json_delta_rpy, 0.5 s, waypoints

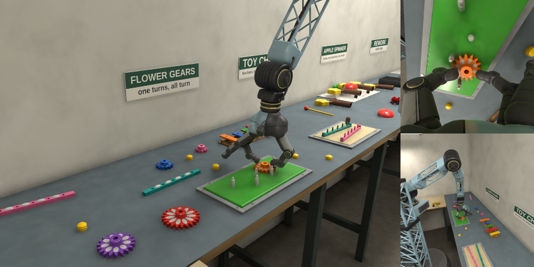R 382 -382 33, 2 -2 -100, 77 -64 3, 34, tips 0 -30 158, 30 124 157, 0 28 160, -30 124 157. Base. Camera 765 534 478, -18 -93 -33, -98 19 0

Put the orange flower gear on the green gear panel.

{"arm": {"position": {"x": -0.6, "y": 0.3, "z": -4.2}, "thumb": {"thumb_x": 0.0, "thumb_y": -0.2, "thumb_z": 0.1}, "index": {"index_x": 0.0, "index_y": 0.3, "index_z": -0.3}, "middle": {"middle_x": 0.0, "middle_y": 0.1, "middle_z": -0.1}, "ring": {"ring_x": 0.0, "ring_y": 0.3, "ring_z": -0.3}}}
